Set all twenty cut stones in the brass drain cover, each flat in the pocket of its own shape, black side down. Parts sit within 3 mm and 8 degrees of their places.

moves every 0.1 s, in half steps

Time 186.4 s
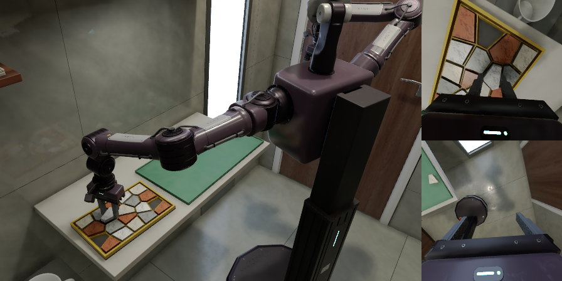C535 R622650615500600500583500556110e680571567 L422718457500600500405500532037e484625424

L502512500500500500500
L504508499
L504502501500500500510
L502498500500500500509
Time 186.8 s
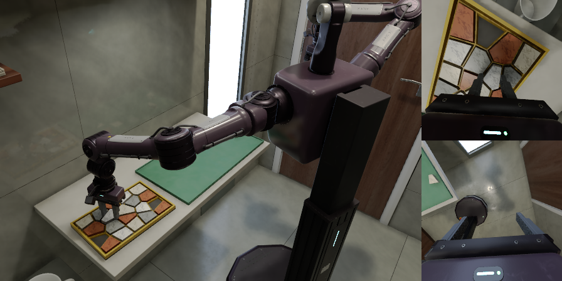C535 R622650615500600500583500556110e680571567 L422721457500600500405500532037e483624425

L502498500
hold
hold
L502498498
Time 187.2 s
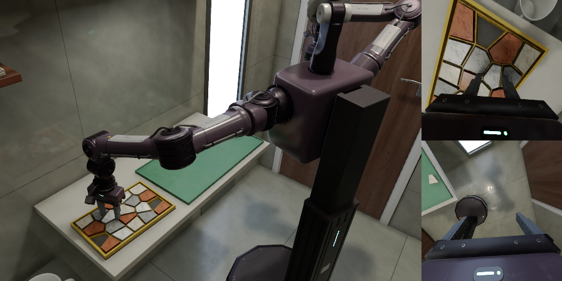C535 R622650615500600500583500556110e680571567 L422721457500600500405500532046e483624425

hold
hold
hold
L502484498
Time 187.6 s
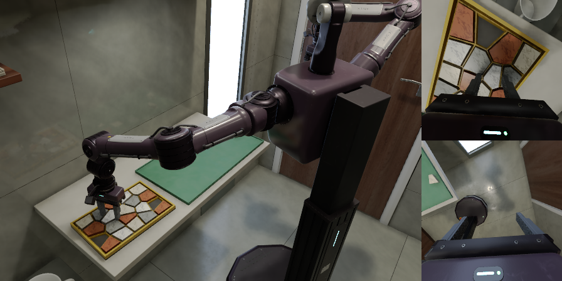C535 R622651615500600500583500556110e680571567 L422721457500600500405500532046e483624425

L504472501500500500512
L510472512500502500500
L518478526500506500500
L531484542500510500500
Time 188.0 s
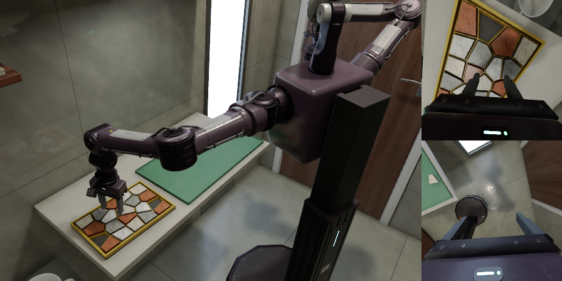C535 R622650615500600500583500556110e680571567 L424715461500600500406500535059e484624424

L540488560500512500500
L551492576500516500500
L561496592500520500500
L567498601500520500500
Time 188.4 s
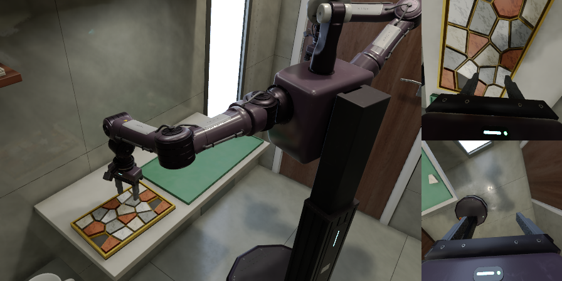C535 R622650615500600500583500556110e680571567 L436714479500600500411500546058e483624425

L570498606500522500500
L570498606500522500500
L570498606500522500500
L570498606502522498500
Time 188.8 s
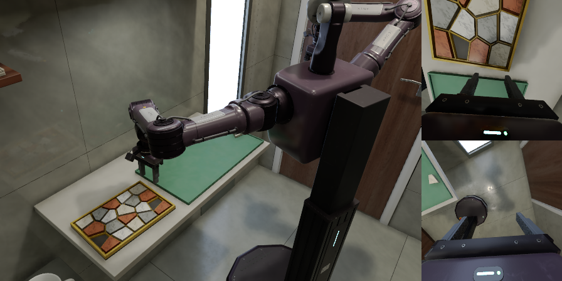C535 R622651615500600500583500556110e680571567 L451714502500600499421500561058e476624435

Re498498502 L570498606502522498500e462494576
L570498606500522500500
L568496606500522500500
L573500605500524500500
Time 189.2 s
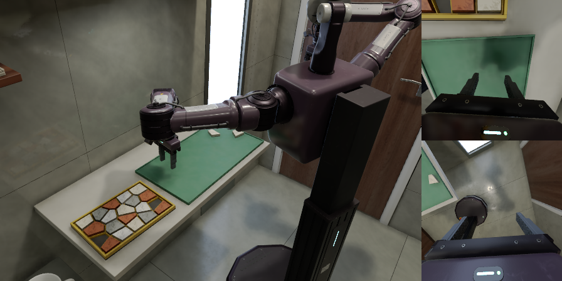C535 R622651615500600500583500556110e680571566 L466714526500600500432500573058e468623454

L570498608502524500500
L570498606500522500500e491492616
Re497500504 L570498606500522498500e500480624
L568496606502522500500e513474628
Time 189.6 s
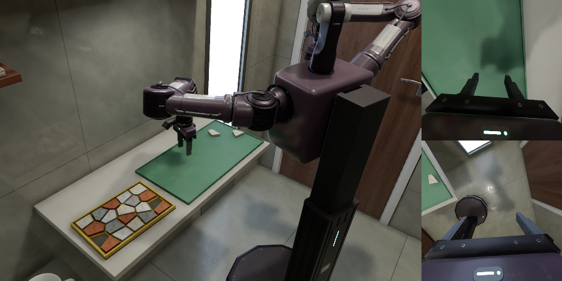C535 R622651615500600500583500556110e680571566 L482714550500600500446500584058e466621479

L568498606502522500500e526474629
L568500606502522500500e537486624
L567500603500522500500e543500613
L565502599500522500500e554506609
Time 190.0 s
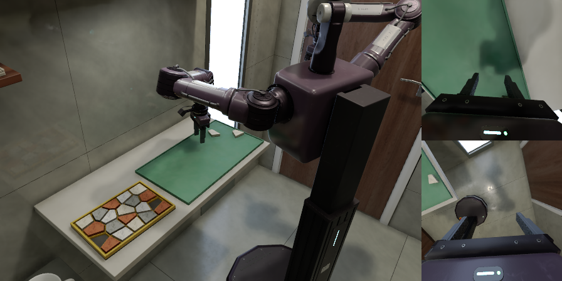C535 R623651616500600500583500556110e680572566 L497715574500600499461501592058e473618506

L562504595502520500500
L555506581502516500500
L545506567502514498500
L532506548502512498500
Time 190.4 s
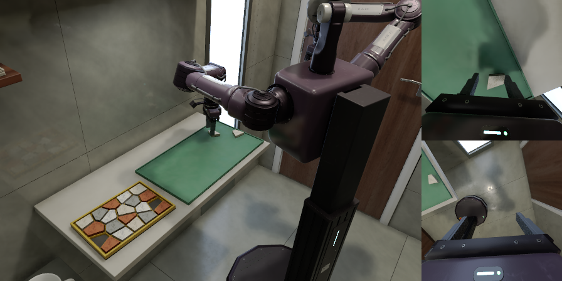C535 R623651616500600500583500556110e680572566 L508716591500600500472500596058e485620524

L523506533500508500500
L511502518
L505500507502502500500
L502500500
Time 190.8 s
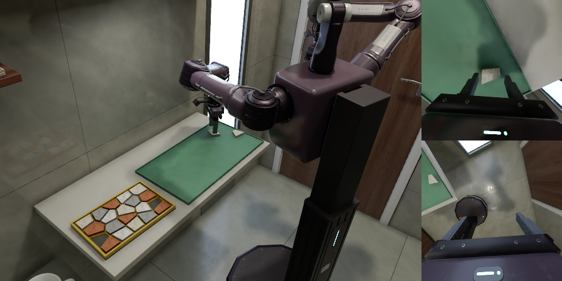C535 R623651616500600500583500556110e680572566 L511717595500600500475500597058e490621529

hold
hold
hold
hold
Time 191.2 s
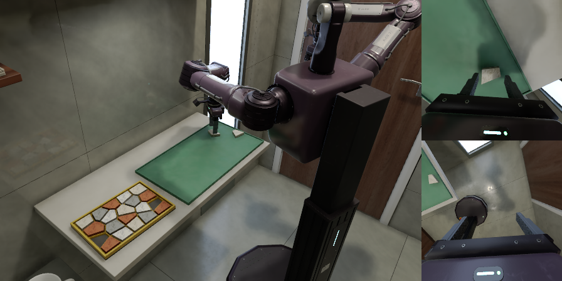C535 R623651616500600500583500556110e680572566 L511717595500600500475500597058e490621529

L499498496
L497498493
hold
hold
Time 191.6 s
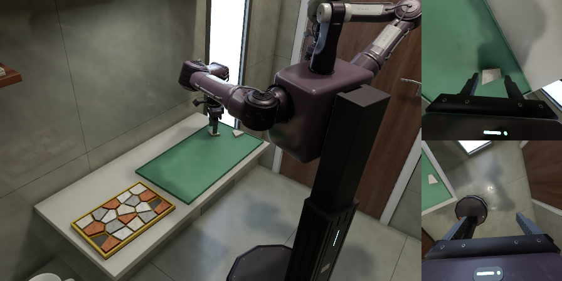C535 R623651615500600500583500556110e680572566 L510717594500600500475500597058e490621528

hold
L498510498
L499520496
L499520496
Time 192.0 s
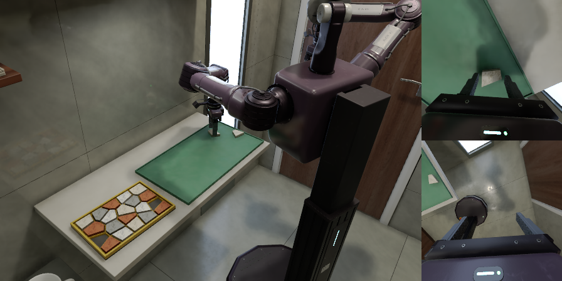C535 R623651616500600500583500556110e680572566 L510720594500600500475500597058e490622529

L498512498
hold
hold
L501498496500500500481
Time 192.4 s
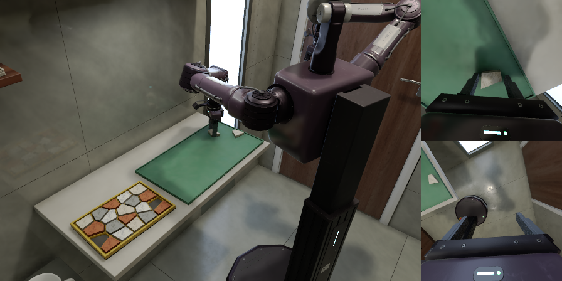C535 R623651616500600500583500556110e680572566 L510721594500600500475500597058e490623529

hold
hold
L498500498
hold
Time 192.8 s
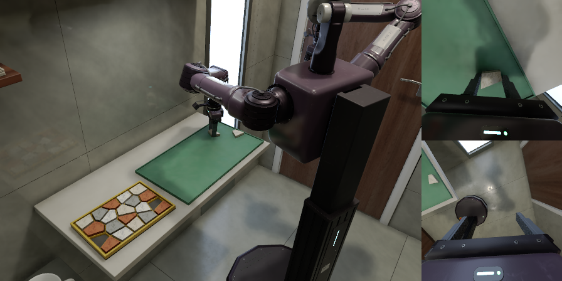C535 R623651616500600500583500556110e680572566 L510721594500600500475500597048e490623529

hold
hold
hold
L500486498500500500490
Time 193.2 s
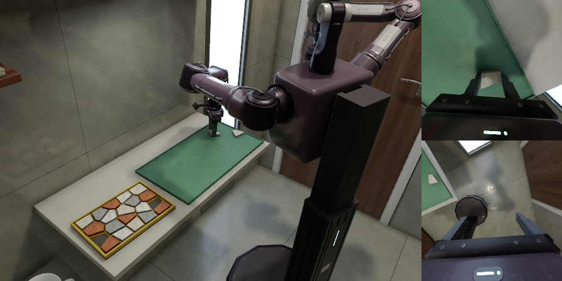C535 R623651616500600500583500556110e680572566 L510721594500600500475500597047e490623529

L499472496
L495466485500504500500
L489472470500508500500
L480478452500512500500e470474466
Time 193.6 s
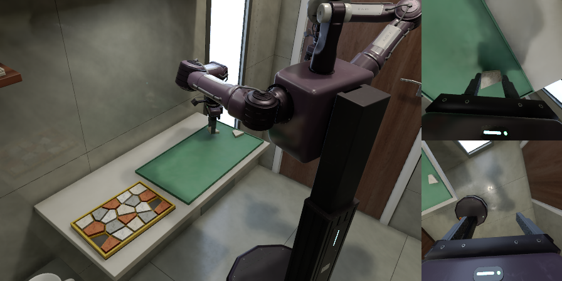C535 R623651616500600500583500556110e680572566 L508715591500600500479500598047e487620526

L473484436500518500500e460476452
L464488416500526500500
L458492403500530498500
L454496394500532498500
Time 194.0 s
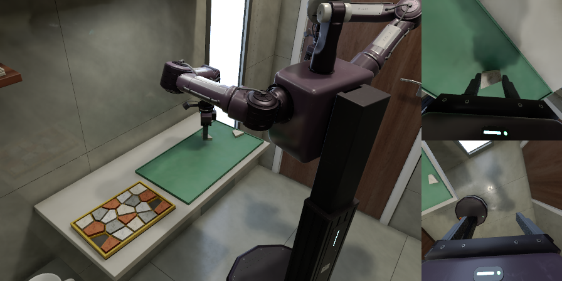C535 R623651615500600500583500557110e680571566 L500713572500600501499499600047e476615511

L451498388498532500500
L451498388498534500500e467488403
L451500386498534500500e472492393
L451500388500534500500e480496385
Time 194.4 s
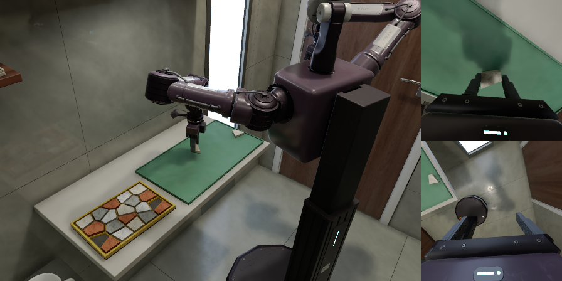C535 R623651615500600500583500556110e680571566 L489713548500600500525500597047e468613487

L451500388500534500500
L453498388500534500500
L453498386498534500500
L451500386498534502500
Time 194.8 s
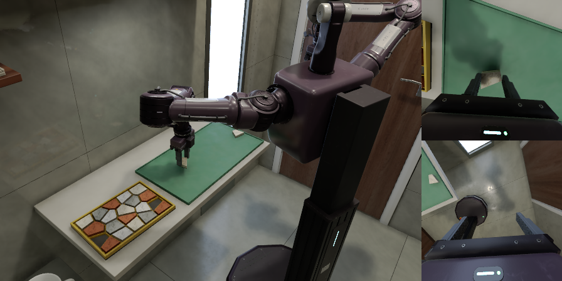C535 R622651615500600500583500556110e680571566 L478713523500600500549500587047e467616459

L453500390500534500500
L455502390500534500500
L453502388500534500500
L454504392500532500500e559530409
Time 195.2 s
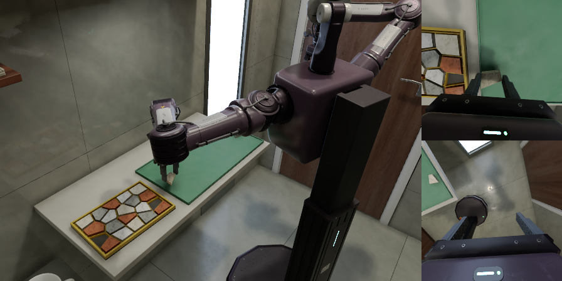C535 R622651615500600500583500556110e680571566 L467713499501600501570499572047e478626431

L457508399498530502500e553508430
L461510410498528502500e544492449
L468508429500524502500e533486465
L477508447500516502500e520480477
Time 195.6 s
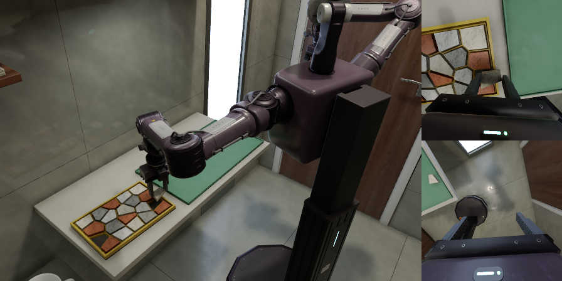C535 R622650615500600500583500556110e680571567 L459716481500600500582500557047e489625419

L484508463500510500500
L492504476500508500500
L496500489
hold
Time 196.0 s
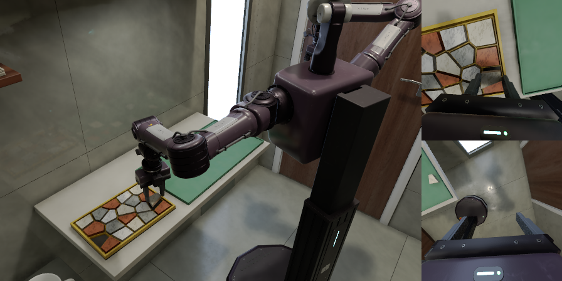C535 R622651615500600500583500556110e680571567 L457717477500600500585500553047e491623417

L502498498
hold
hold
hold
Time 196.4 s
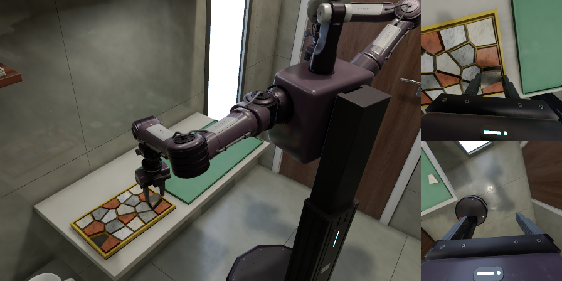C535 R622651615500600500583500556110e680571567 L457717477500600500585500553047e491623417

hold
L504498501
hold
L504498501
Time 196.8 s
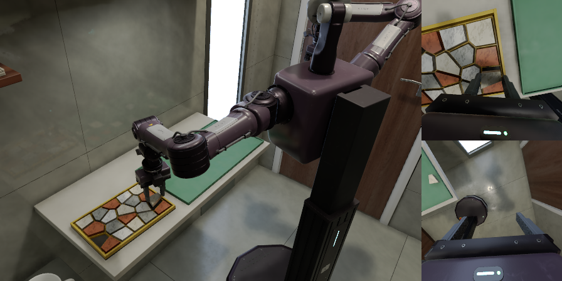C535 R622651615500600500583500556110e680571567 L457717477500600500584500553047e491623417

hold
hold
hold
L502508500
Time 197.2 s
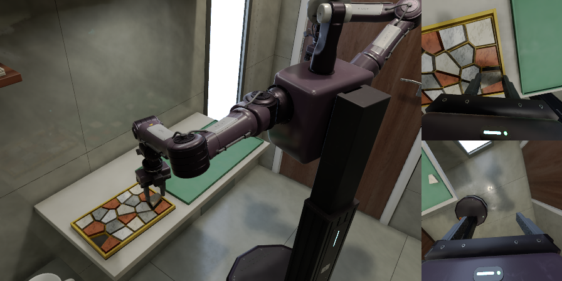C535 R622651615500600500583500556110e680571567 L458717477500600500585500553047e491623417

L502516500
L500516498
L500512498
L502508498
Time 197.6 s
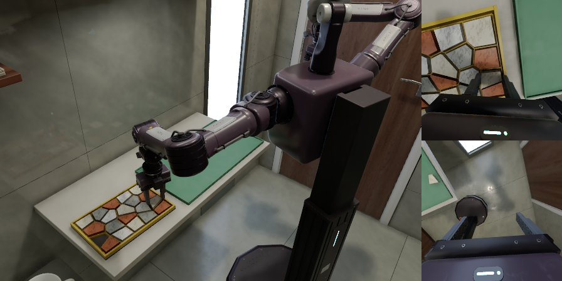C535 R622651615500600500583500556110e680571567 L457721477500600500585500553047e490623418

L504502501500500500510
L502500500500500500509
hold
L502498498
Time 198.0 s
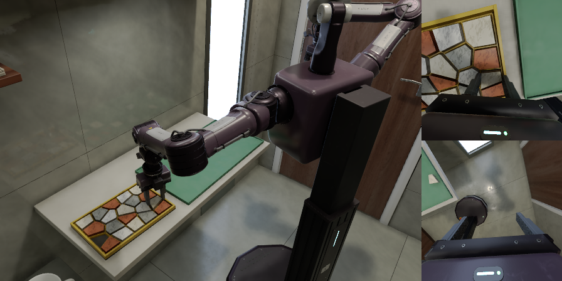C535 R622651615500600500583500556110e680571567 L457721477500600500585500553051e490623418

hold
hold
hold
hold
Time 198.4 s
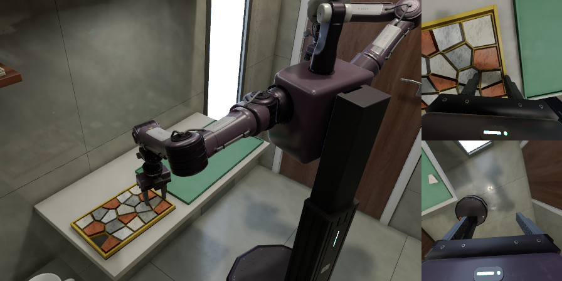C535 R622651615500600500583500556110e680571567 L458721477500600500585500553056e490623418

L502486500
L504472501500500500497
L510472510500496500500
L516480521500490500500
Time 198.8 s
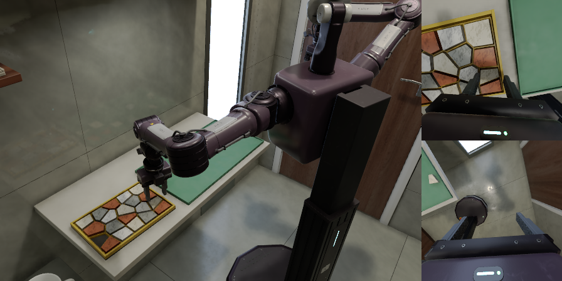C535 R622650615500600500583500556110e680571567 L459716479500600500583500555053e491623417

L529486540500484500500
L541490556500478500500
L552494574500470500500
L562496586500464500500
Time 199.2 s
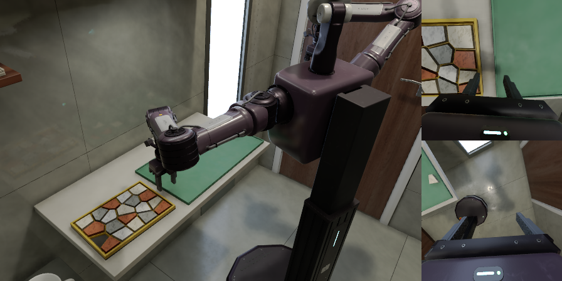C535 R622651615500600500583500556110e680571567 L468715493500600500571500570053e485623423

L569496594500462500500
L572498598500460500500
L571498600500458500500
L571498602500458500500e446504620
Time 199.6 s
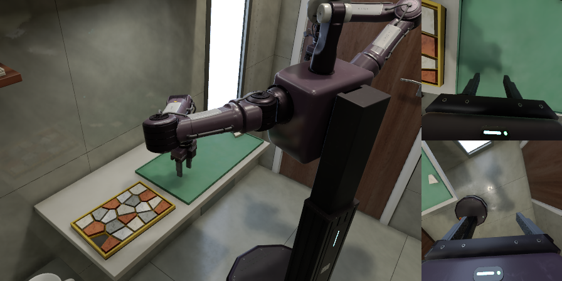C535 R622651615500600500583500556110e680571566 L484714515500600500547500589053e472625442

L571498600500458500500e458500633
L571498600502458500500e471490639
Re497500504 L573498601502458500500e484474645
Re497500504 L571498600500458500500e500472648
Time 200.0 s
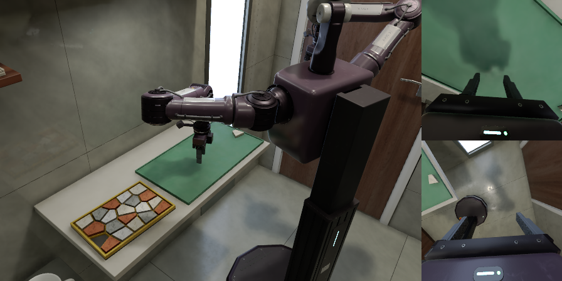C535 R622651615500600500583500556110e680572566 L499714537500600500517500599053e466622473

L569498600500458500500e517474643
Re494494499 L571498600500458500500e529486633
L571498600502458500500e540492625
L572500598502458500500e552488619
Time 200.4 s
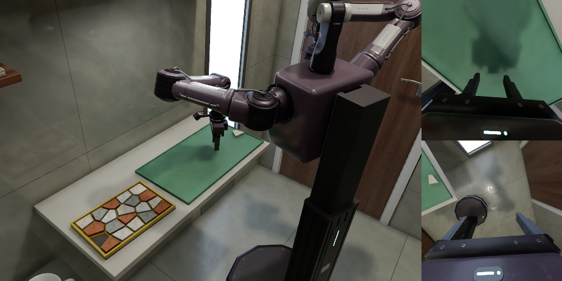C535 R623651616500600500583500556110e680571566 L515715560500600499485500599053e472618503

L570500598502458500500e565482613
L569500600502460498500e571490602
L566502595500460500500e573508590
L563504589502462500500e575520579
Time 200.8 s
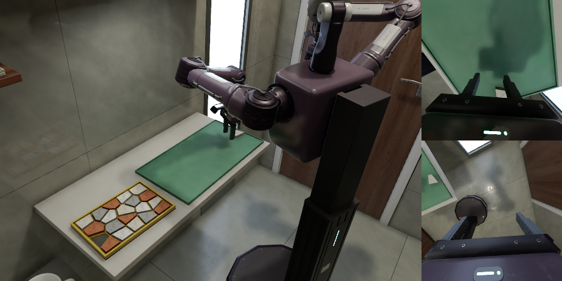C535 R623651616500600500583500556110e680571566 L530715581500600499455501589053e487617525

L556506575502468500500e570516563
L544506563502474498500e564502550
L532506546502480498500e552500536
Re497502506 L523504533502486500500
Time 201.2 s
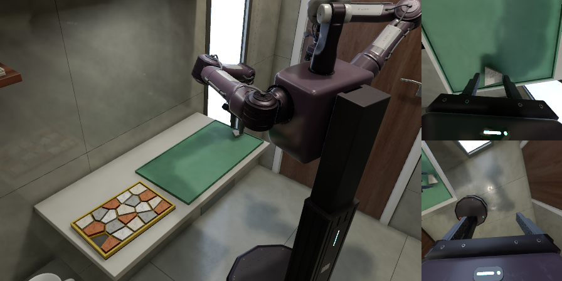C535 R623651615500600500583500556110e680571566 L539717594500600500440500580053e501618537

L513502517500492500500
L505500507
L500502500
L500498498502500500500
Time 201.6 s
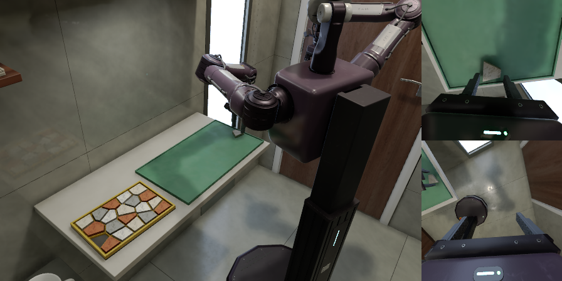C535 R623651616500600500583500557110e680571566 L541717597500600500438500578053e504619539

hold
hold
hold
hold
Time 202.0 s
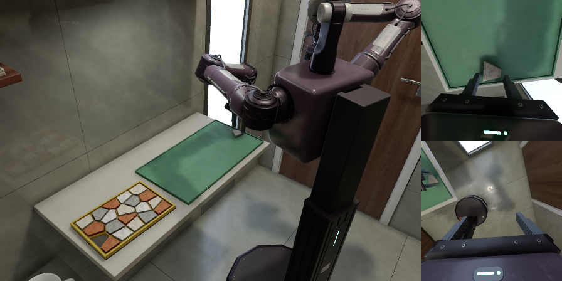C535 R623651616500600500583500556110e680571566 L541717597500600500438500578053e504619539

L496498497
L497498495
hold
hold
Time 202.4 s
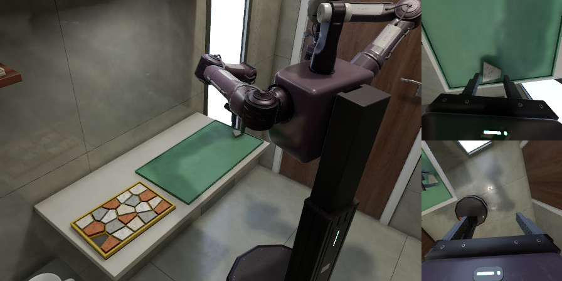C535 R623651616500600500583500556110e680571566 L540717596500600500438500578053e504619539

hold
L498510498
L499520496
L499518496
